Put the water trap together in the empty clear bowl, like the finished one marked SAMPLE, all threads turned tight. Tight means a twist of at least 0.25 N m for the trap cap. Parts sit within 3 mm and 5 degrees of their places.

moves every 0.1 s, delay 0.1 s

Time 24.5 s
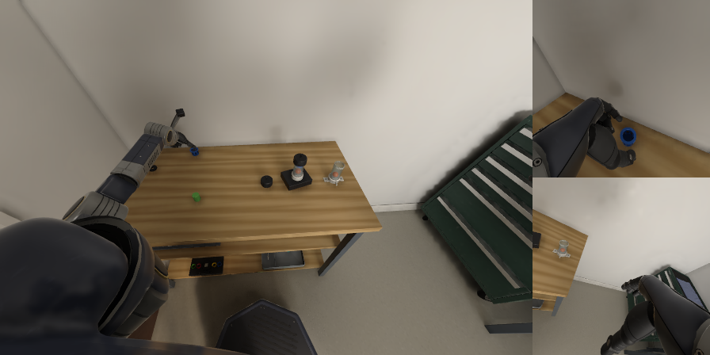C548 R628564292500600500533500594096t515488623i521606624m504606625r487607622l472604602e628563208 L409629418536584541576499435037t515489625i515418626m507457574r490460566l479461559e402592301 E519548

L491502501500498501500
hold
hold
hold
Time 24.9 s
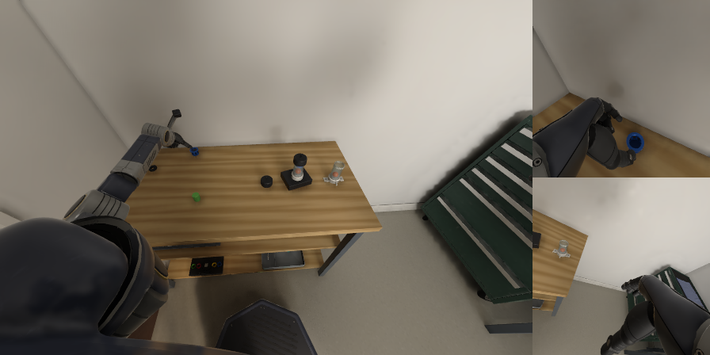C548 R628564292500600500533500594096t515488623i521606624m504606625r487607622l472604602e628563208 L406630419534584542577500437037t515489625i515418626m507457574r490460566l479461559e403591302 E519548

hold
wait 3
L501499499
hold
hold
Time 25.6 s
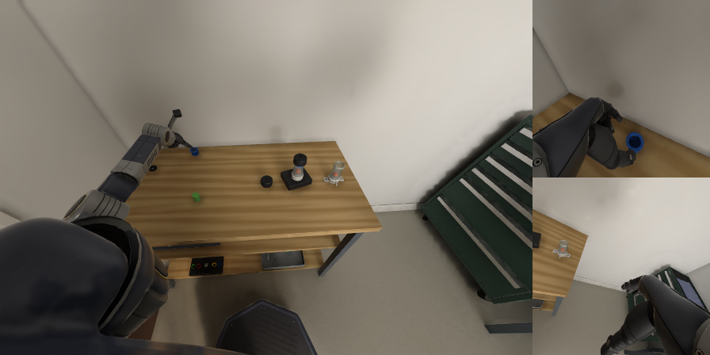C548 R628564292500600500533500594096t515488623i521606624m504606625r487607622l472604602e628563208 L406629419534584542577500437037t515489625i515418626m507457574r490460566l479461559e403592302 E519548

hold
L501501499
L501503500
L503509503
L505514505501500499500
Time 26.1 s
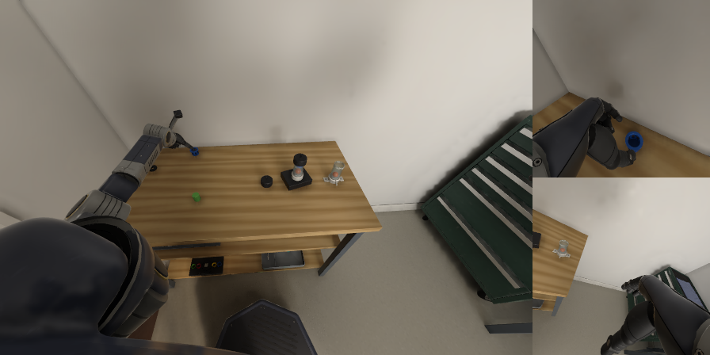C548 R628564292500600500533500594096t515488623i521606624m504606625r487607622l472604602e628563208 L406631420534584541577500437037t515489625i515418626m507457574r490460566l479461559e403592302 E519548

L507517506
L507518507
L505516505
L503512503t500496500i500504500
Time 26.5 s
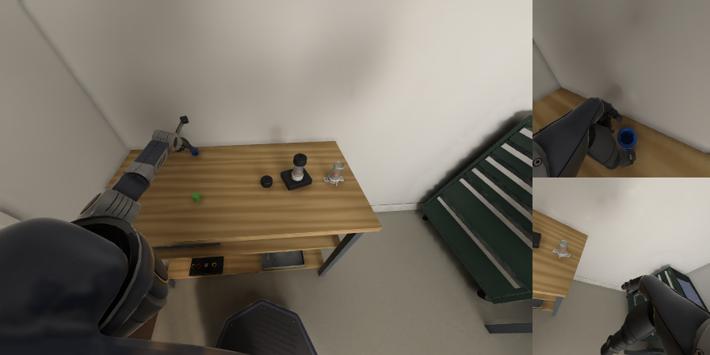C548 R628564292500600500533500594096t515488623i521606624m504606625r487607622l472604602e628563208 L409639423535584542577500436037t515489625i515418626m507457574r490460566l479461559e407594305 E519548

L501507501i500505500
L501503500t500496500i500505500
Lt500496500i500505500
Lt500496500i500505500
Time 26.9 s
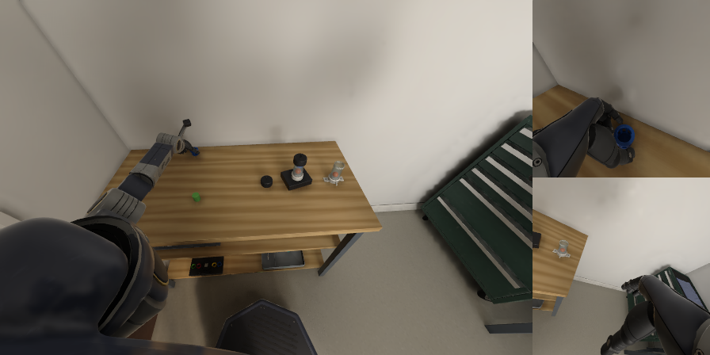C548 R628564292500600500533500594096t515488623i521606624m504606625r487607622l472604602e628563208 L410642424535584542577500437030t515485625i515423626m507457574r490460566l479461559e409595306 E519548

Lt500496500i500506500
Lt500496500i500506500
Lt500495500i500506500
Lt500497499i500503499
